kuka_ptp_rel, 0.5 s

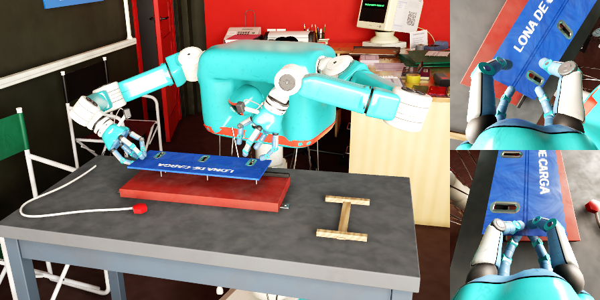R joints 56 53 -44 87 120 -78 65, 472 -161 71, -22 75 -62, 81 -22 -55, 12, tips 0 -10 120, 13 0 121, 0 15 122, -15 0 122. L joints 62 67 -41 129 -86 76 -11, 388 166 125, 14 -45 -88, 8 -88 47, 60, tips 0 38 124, 35 0 123, 0 -35 123, -35 0 123. Torso joints 386. Base. Camera 1443 812 578, -77 -54 -34, -56 83 -4

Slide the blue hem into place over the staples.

R: PTP_REL {A1 0.90, A2 0.70, A3 -1.46, A4 0.01, A5 1.12, A6 0.79, A7 -0.42}
R: GRIP(0.0)
R: SET_index({index_x 0.0, index_y 1.0, index_z 0.0})
R: SET_middle({middle_x 0.0, middle_y 0.0, middle_z -1.0})
R: SET_ring({ring_x 0.0, ring_y 0.0, ring_z -1.0})
L: PTP_REL {A1 -31.16, A2 16.92, A3 17.14, A4 4.24, A5 11.77, A6 -22.94, A7 -54.63}
L: GRIP(57.5)
L: SET_thumb({thumb_x 0.0, thumb_y -4.4, thumb_z 0.5})
L: SET_index({index_x 6.7, index_y 0.0, index_z 2.1})
L: SET_middle({middle_x 0.0, middle_y -7.0, middle_z 2.1})
L: SET_ring({ring_x -5.2, ring_y 0.0, ring_z 2.1})
SET_torso({t1 -1.2})
